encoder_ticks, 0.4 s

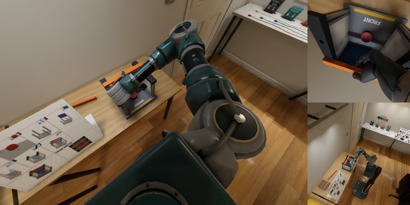R joints 85 39 -113 125 25 -94 -60, 528 -151 207, 92 -39 -4, -3 4 -100, 17, tips 16 25 126, 23 57 125, 6 58 124, -10 43 56, -22 42 51. Torso joints 740. Base. Head -37 62. Camera 104 -42 661, 37 -28 -89, -60 -80 0
3020,2489,764,3467,2337,980,1368,17,16,25,126,23,57,125,6,58,124,-10,43,56,-22,42,51,740,0,0,2048,1624,2758

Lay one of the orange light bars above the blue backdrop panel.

3020,2489,764,3467,2338,980,1368,41,15,17,125,23,74,125,6,74,125,-10,42,60,-22,41,55,740,0,0,2048,1625,2758
